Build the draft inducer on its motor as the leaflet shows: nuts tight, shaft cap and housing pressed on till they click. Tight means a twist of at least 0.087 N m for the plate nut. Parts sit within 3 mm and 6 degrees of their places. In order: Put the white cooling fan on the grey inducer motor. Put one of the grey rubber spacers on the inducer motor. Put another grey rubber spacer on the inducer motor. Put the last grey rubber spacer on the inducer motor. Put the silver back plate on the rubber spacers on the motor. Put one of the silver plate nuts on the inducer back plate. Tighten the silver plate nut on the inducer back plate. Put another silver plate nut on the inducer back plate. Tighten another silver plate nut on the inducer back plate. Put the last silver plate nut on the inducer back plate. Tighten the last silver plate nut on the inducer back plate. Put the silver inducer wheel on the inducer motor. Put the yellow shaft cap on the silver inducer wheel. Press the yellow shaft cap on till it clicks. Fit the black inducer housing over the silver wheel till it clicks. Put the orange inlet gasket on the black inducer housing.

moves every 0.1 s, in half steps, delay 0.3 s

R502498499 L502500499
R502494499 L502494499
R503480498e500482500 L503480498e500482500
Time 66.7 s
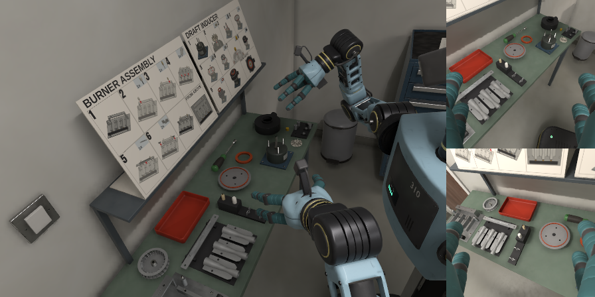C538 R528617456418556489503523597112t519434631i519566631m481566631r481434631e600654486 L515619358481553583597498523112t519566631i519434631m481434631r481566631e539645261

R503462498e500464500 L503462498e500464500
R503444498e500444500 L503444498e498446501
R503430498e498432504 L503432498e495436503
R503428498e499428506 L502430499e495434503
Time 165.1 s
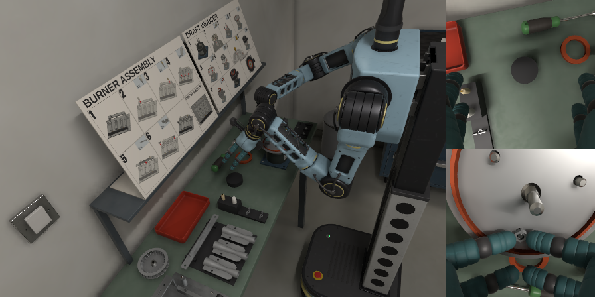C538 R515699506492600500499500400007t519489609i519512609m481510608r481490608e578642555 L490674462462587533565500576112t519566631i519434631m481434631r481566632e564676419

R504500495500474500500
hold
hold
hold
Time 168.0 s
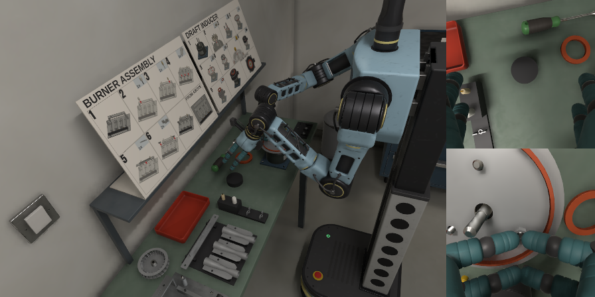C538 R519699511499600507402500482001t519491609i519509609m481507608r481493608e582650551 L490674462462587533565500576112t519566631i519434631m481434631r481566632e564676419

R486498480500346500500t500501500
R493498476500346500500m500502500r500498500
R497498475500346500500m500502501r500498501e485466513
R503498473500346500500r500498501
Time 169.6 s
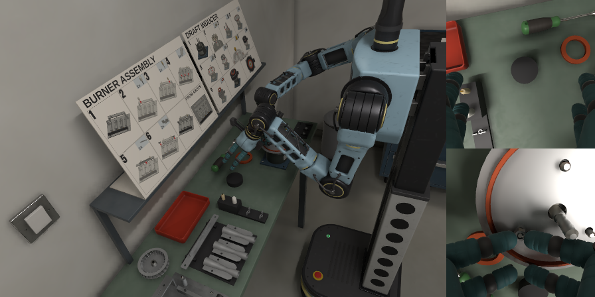C538 R516699503493600496553500415002t519491609i519509610m481509609r481491609e577639556 L490674462462587533565500576112t519566631i519434631m481434631r481566632e564676419

R500502524500644500500t500504496i500494495m500496496r500504496
R506502525500652500500t500505497i500493495m500495495r500505495
R510502525500656500500t500506497i500492495m500495496
R515500521501656502500m500495496r500505496e514526488
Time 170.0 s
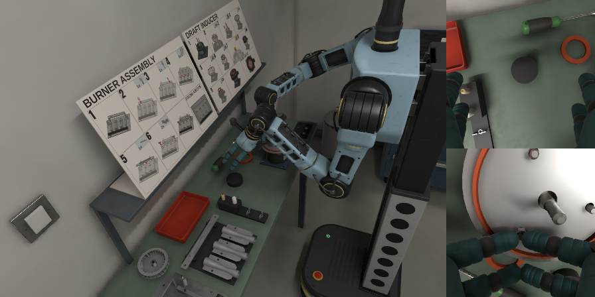C538 R515699506492600500501500400001t519491609i519509609m481506608r481494609e578642555 L490674462462587533565500576112t519566631i519434631m481434631r481566632e564676419

R520500518501656502500t500506496i500491494m500494496r500506496
R522502514503656500500
R524502510500648500500t500507495i500489492m500493495r500507495
R519502506500610500500
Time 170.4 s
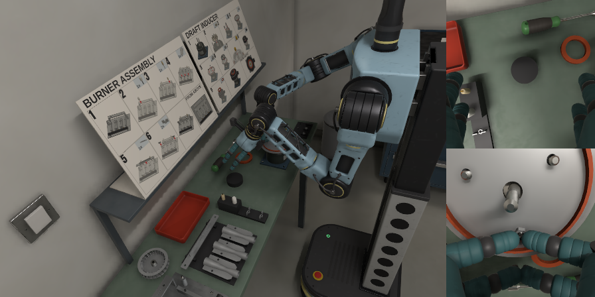C538 R517699510495600505426500432001t519491609i519509610m481506608r481494608e580646553 L490674462462587533565500576112t519566631i519434631m481434631r481566632e564676419

Ri500488491m500492494r500508494
hold
Rt500508494i500487490m500491493r500509493
hold
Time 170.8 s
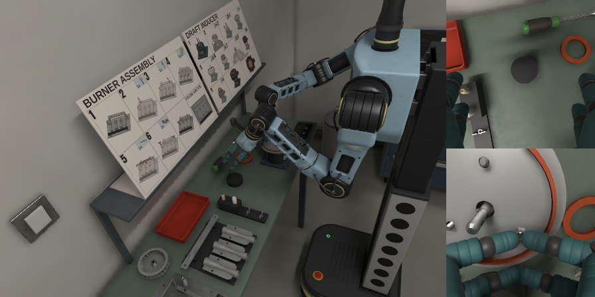C538 R520699511499600507400500491001t519491609i519509610m481505607r481494608e583651550 L490674462462587533565500576112t519566631i519434631m481434631r481566632e564676419

hold
R501502502502496499500t500507495i500490493m500493495r500507495
R500502500502486499500t500502499i500496498m500498499r500502499
R493502497502450499500t500499500i500501500m500501500r500499500
R488502496500410500500t500496500i500504500m500503500r500497500
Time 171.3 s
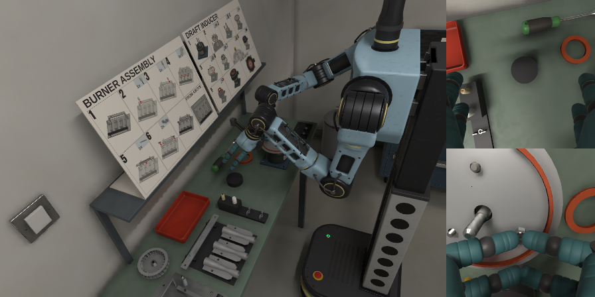C538 R520699511499600507400500495001t519491609i519509610m481505607r481494608e583651550 L490674461462587533565500576112t519566631i519434631m481434631r481566632e564676419

R483502493500376500500
R482500488500356500500
R483498483500350500500t500499500
R488498479500346500500i500499500m500503500r500498500
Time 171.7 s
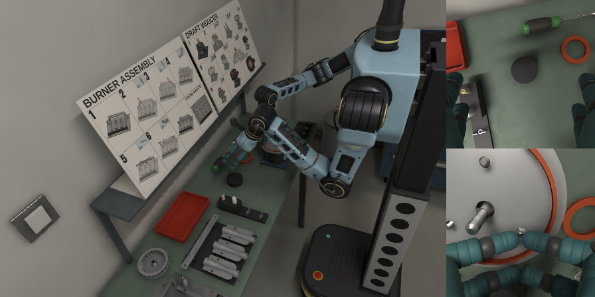C538 R518699511498600507406500467004t519490609i519510609m481507608r481492608e581649552 L490674462462587533565500576112t519566631i519434631m481434631r481566632e564676419

R493498476500346500500t500501500m500503501r500498501e484466516
R497498475500346500500r500498501e486466515
R502498474500346500500r500498501
R506498477500354500500
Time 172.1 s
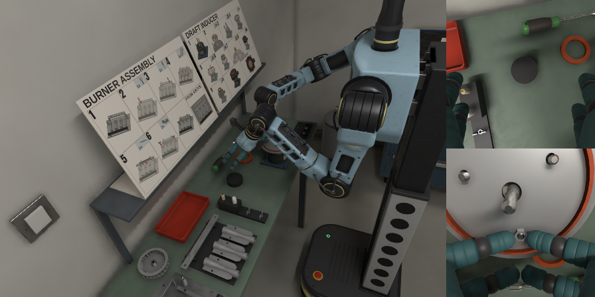C538 R516699508493600504458500409008t519488609i519512610m481509608r481491608e579644554 L490674462462587533565500576112t519566631i519434631m481434631r481566632e564676419

R507498483500392500500
R505498489498436501500
R502498496
hold
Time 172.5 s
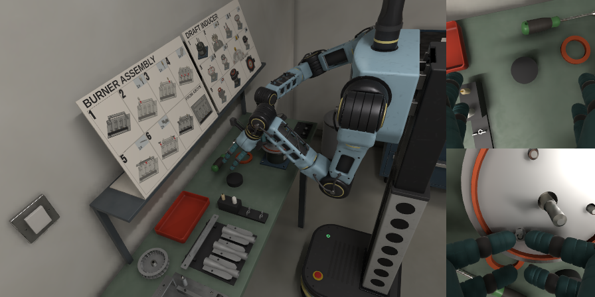C538 R516699504493600498538501407007t519489609i519511609m481511609r481489609e577639556 L490674462462587533565500576112t519566631i519434631m481434631r481566632e564676419

hold
hold
R503500500500504500500t500505500i500495500m500495501r500505500
R501500502500516500500
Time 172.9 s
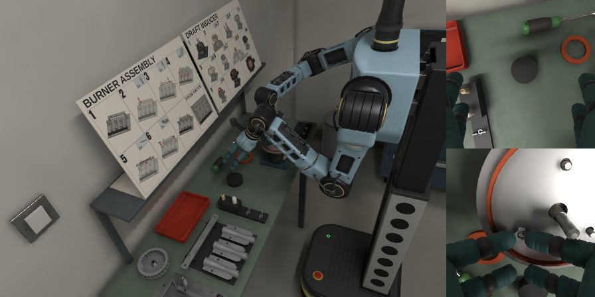C538 R516699503493600496555500416006t519489609i519511609m481511609r481489609e577639556 L490674462462587533565500576112t519566631i519434631m481434631r481566632e564676419

R500500507500550500500t500505500i500499500m500495500r500505500
R498502514500590500500t500501500i500499499m500498500
R498502518500624500500t500503497i500495496m500496497r500503497
R502502520500644500500t500503497i500493496m500496496r500504496
R506502523500652500500t500505496i500492495m500494495r500505495
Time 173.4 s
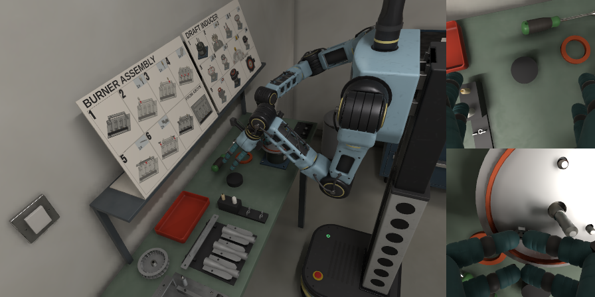C538 R515699504493600497543500410001t519492610i519510610m481507610r481493609e577640556 L490674461462587533565500576112t519566631i519434631m481434631r481566632e564676419

R510500522500656500500i500492495r500505496e512526489
R517500520500656500500t500506496i500491495m500494496r500506496e512526489
R520500518501656502500i500491494
R524500513501656502500t500507495i500490493m500493495r500507495
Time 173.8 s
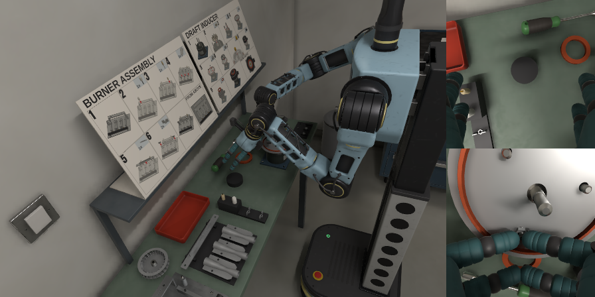C538 R515699508493600502470500404001t519491609i519509609m481506608r481494608e579644554 L490674462462587533565500576112t519566631i519434631m481434631r481566632e564676419

R524502510501648502500
R521502505500610500500t500508495i500489492m500492494r500508495
hold
R507502500502528499500t500508494i500488491m500491493r500508494
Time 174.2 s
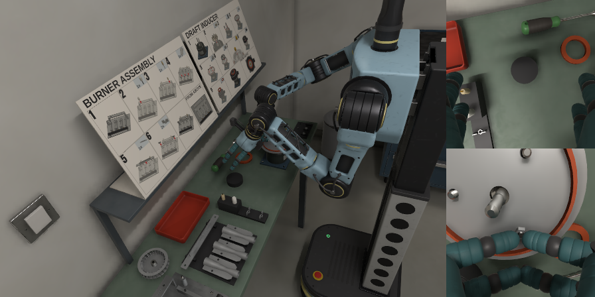C538 R518699511497600507409500458001t519492609i519509610m481505608r481494607e582649552 L490674462462587533565500576112t519566631i519434631m481434631r481566632e564676419

Rt500508494i500487490r500509493
hold
hold
R500502500500494500500t500507496i500490493m500493495r500507495
